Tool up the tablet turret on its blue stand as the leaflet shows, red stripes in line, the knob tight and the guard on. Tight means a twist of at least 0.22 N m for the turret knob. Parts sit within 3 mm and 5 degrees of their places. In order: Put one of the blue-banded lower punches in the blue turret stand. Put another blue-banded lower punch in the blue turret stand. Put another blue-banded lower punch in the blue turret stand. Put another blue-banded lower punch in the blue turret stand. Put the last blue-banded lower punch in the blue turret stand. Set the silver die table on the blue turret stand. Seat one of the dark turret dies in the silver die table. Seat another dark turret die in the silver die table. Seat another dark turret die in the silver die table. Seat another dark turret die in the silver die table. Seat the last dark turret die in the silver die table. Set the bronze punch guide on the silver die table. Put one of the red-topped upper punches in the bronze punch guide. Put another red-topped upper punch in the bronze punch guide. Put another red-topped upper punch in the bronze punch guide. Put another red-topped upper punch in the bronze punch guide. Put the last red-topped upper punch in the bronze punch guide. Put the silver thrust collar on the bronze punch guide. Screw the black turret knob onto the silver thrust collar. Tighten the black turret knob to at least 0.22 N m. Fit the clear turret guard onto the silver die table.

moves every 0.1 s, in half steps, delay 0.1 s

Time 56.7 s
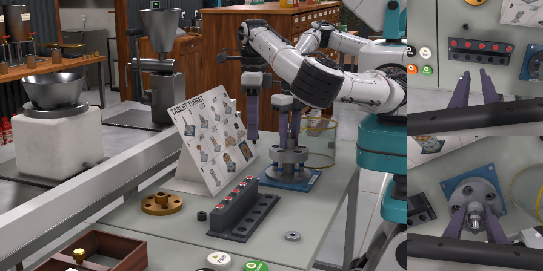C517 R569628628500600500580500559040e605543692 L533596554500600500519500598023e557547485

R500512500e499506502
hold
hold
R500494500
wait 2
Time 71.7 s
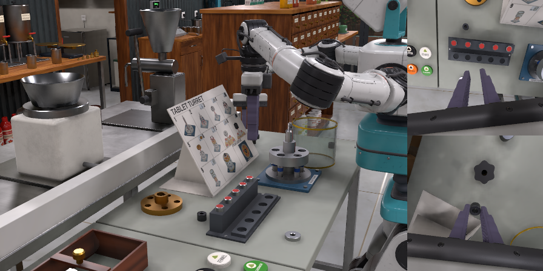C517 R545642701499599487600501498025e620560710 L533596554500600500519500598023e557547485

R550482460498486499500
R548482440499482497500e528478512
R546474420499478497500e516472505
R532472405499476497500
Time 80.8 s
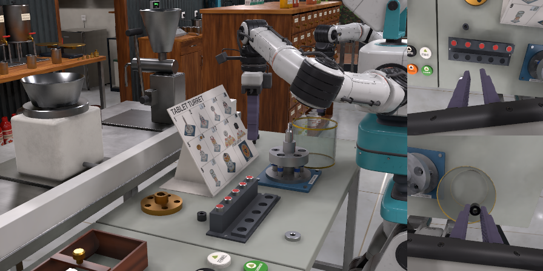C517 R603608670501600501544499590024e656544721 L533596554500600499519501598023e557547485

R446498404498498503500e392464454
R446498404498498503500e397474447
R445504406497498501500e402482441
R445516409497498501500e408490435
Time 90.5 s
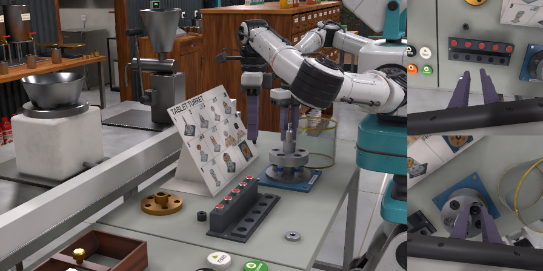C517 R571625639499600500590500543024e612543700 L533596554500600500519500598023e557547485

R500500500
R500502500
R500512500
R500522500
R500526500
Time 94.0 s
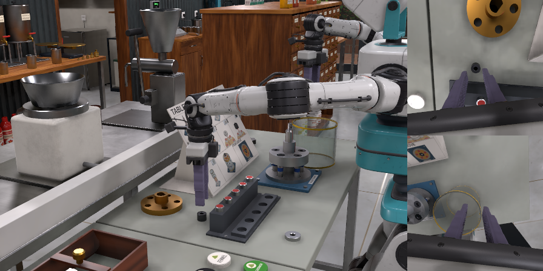C517 R599599690499600499569501572035e666547722 L499641555501600499521501598035e545557499

R531484556503496499500 L500500500
R515492530
hold
R499502502501500498500
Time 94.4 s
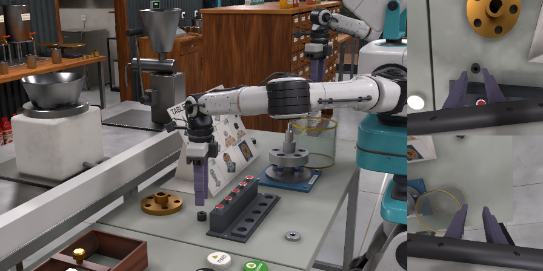C517 R606596702499600499566501575035e676550722 L498641555500600499521501598035e545557498

R500502500
L499508502
L499532502
L499550502
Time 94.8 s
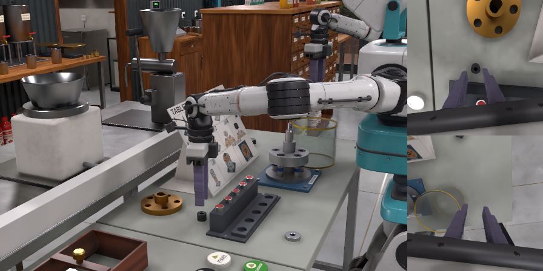C517 R606596702500600500566500575035e675550722 L498642555500600500521500598035e545557499

L499546502502500501500
L499528502
L500512500
hold
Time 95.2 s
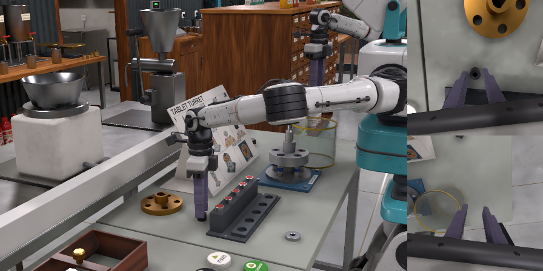C517 R606596702500600500566500575035e675550722 L498651555500600500521500598035e544561500

hold
L500500500500500500465
hold
hold
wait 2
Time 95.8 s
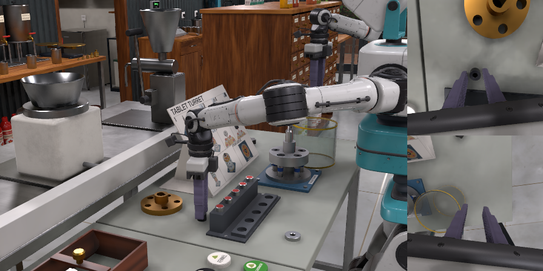C517 R606596702500600500566500575035e675550722 L498651555500600500521500598034e544561500

hold
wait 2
L506466506
L513434513500498500500
L531424533500494500500e503470499
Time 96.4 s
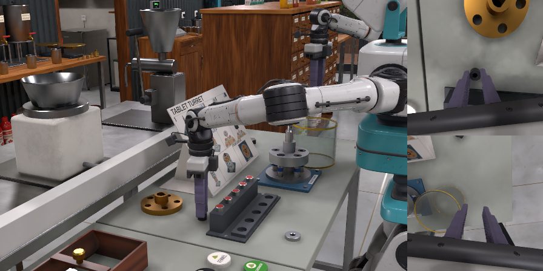C517 R606596702500600500566500575035e675550722 L499649556500600500521500598024e544560499

L552432553499490497500e497470510
L566450568499486497500e491478518
L574468575500484500500e487480529
L577478577500484500500e483480539
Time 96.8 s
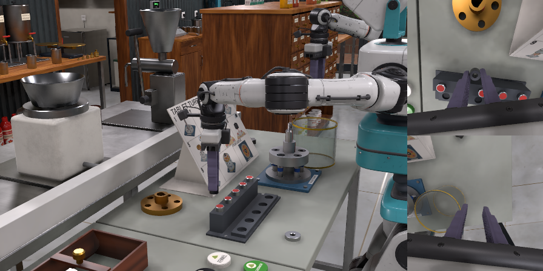C517 R606596702500600500566500575035e675550722 L509634566500600500514500599024e544554501

L578478580501484498500
L578480580501484498500
L576480579501484498500
L576480579501484498500e482476569
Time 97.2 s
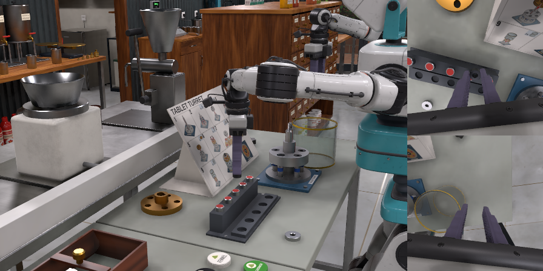C517 R606596702500600500566500575035e675550722 L526630583499600500502500600024e540550510

L578480580501482498500
L578480580501482498500
L576480579501484498500
L576482579503486499500e498478588
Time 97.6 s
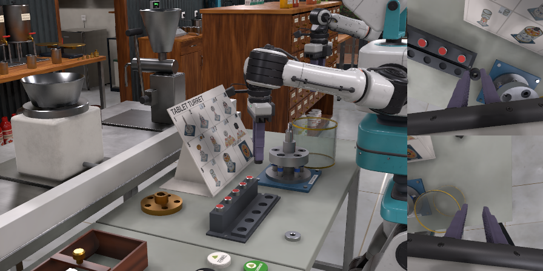C517 R606596702500600500566500575035e675550722 L543625600500600499489501599024e537545527

L575488578503488499500e505478589
L562502563
L545516546501498498500
L521514524
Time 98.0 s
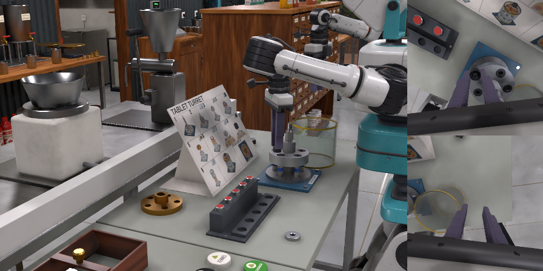C517 R606596702500600500566500575035e675550722 L559623616500600500481500598024e537541546

L506504509
hold
hold
L498510499499500502500
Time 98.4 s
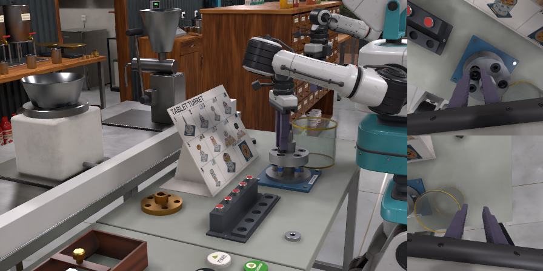C517 R606596702500600500566500575035e675550722 L562625619501600500480500598024e537542550

L497522498
L498530499
L498528499
L500516500
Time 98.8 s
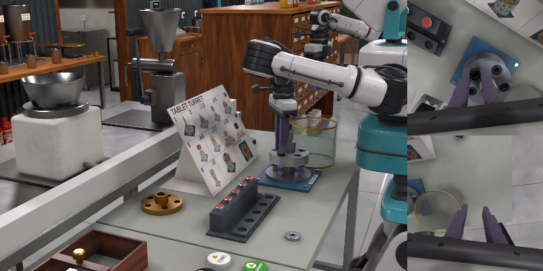C517 R606596702500600500566500575035e675550722 L562629619500600500480500598024e537544550

hold
hold
L500502500500500500511
hold
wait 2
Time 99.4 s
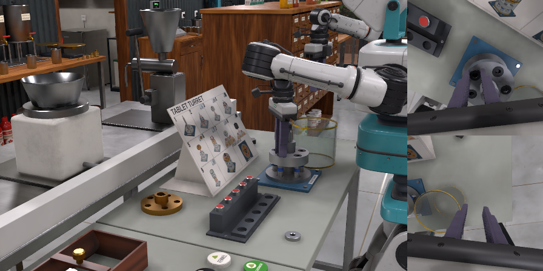C517 R606596702500600500566500575035e675550722 L561631619500600500480500598024e537545551

hold
hold
L498492496
L492474493
L471468482
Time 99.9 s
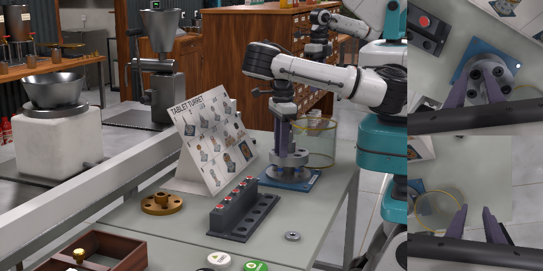C517 R606596702500600500566500575035e675550722 L561630619500600500480500598035e537545550

L440480464
L418494450e496502432
L410506443e498508433
L410510443e500512434
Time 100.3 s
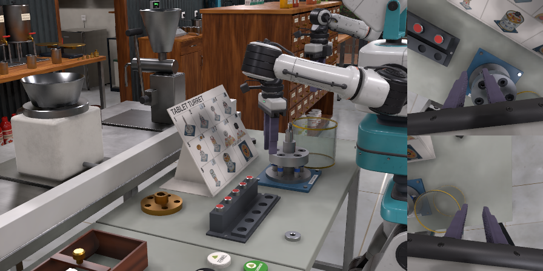C517 R606596702500600500566500575035e675550722 L550626612500600500480500598035e536544540

L409512442
L409512442
L409512442
L408512444
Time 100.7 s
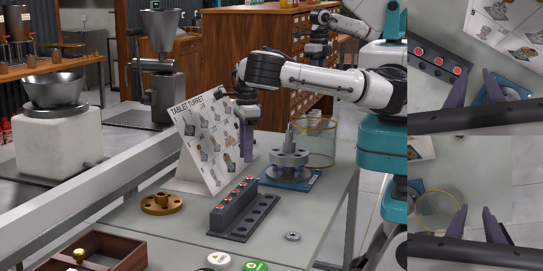C517 R606596702500600500566500575035e675550722 L530628600500600500480500598035e536548526

L408512444e505508473
L408512444
L404510449
L404514454
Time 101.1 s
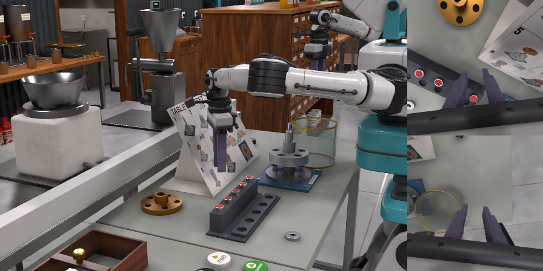C517 R606596702500600500566500575035e675550722 L509631588500600500480500598035e537551519

L400514461
L397512470
L396510479
L403510486
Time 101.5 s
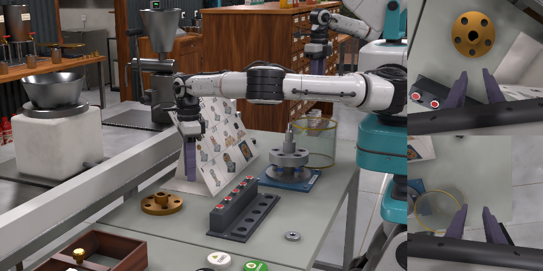C517 R606596702500600500566500575035e675550722 L487634579501600500480500598035e536555522

L416510492
L441506497
L473502502
hold
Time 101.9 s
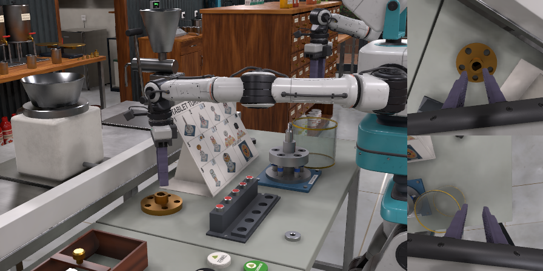C517 R606596702500600500566500575035e675550722 L470636576501600500480500598035e534561538

hold
hold
hold
L500500500500498500519
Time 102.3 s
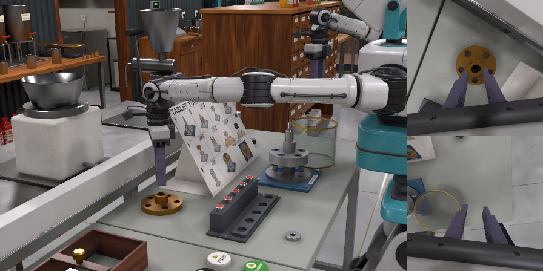C517 R606596702500600500566500575035e675550722 L469636576500600500480500598035e534561538

hold
L500500500500500500500
hold
hold
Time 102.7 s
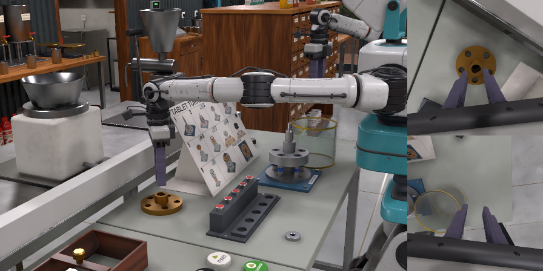C517 R606596702500600500566500575035e675550722 L469636576500600500480500598035e534561538

hold
L500504500
L499522502
L497542505
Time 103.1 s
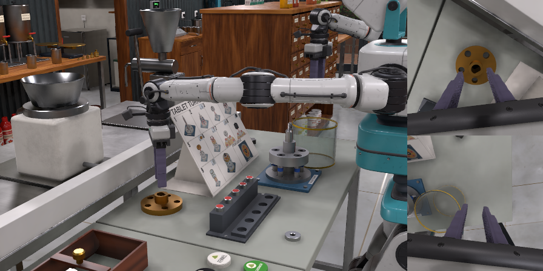C517 R606596702500600500566500575035e675550722 L469636576500600500480500598054e534561538

L498554503e501520514
L499552502
L500542500
L500528500
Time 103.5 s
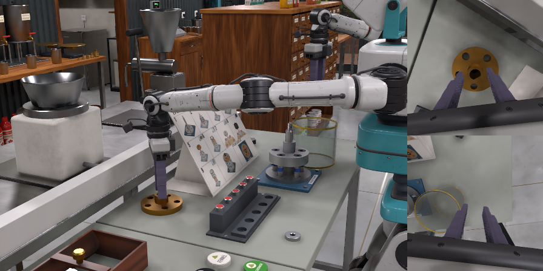C517 R606596702500600500566500575035e675550722 L469646577500600500480500598054e534566542

L500514500
hold
hold
hold
L500500500500500500460
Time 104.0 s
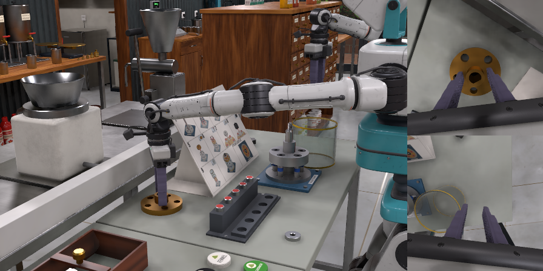C517 R606596702500600500566500575035e675550722 L469650577500600500480500598054e534568542

L500500500500500500460
L500500500500500500460
hold
hold
L500500500500500500460
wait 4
L500492500
